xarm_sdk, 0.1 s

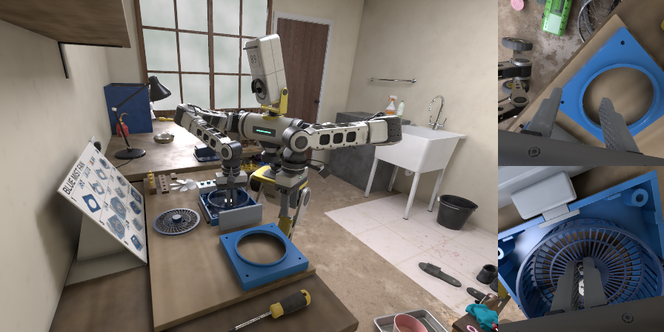R 380 36 57, 0 0 -100, 79 -62 0, 8. L 424 291 151, 0 0 -100, 100 -1 0, 45. Base. Camera 990 535 514, -77 -53 -36, -58 82 3
right.set_servo_cartesian([380.4, 35.8, 57.2, 179.9, 0.2, 51.9])
right.set_gripper_position(59)
left.set_servo_cartesian([423.7, 290.9, 151.0, 179.8, -0.1, 89.5])
left.set_gripper_position(351)
base.move(0.0, 0.0, 0.0)

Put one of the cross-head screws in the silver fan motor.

right.set_servo_cartesian([380.4, 35.8, 56.2, 179.9, 0.2, 51.9])
right.set_gripper_position(1)
left.set_servo_cartesian([423.5, 291.0, 151.2, 179.8, -0.1, 89.4])
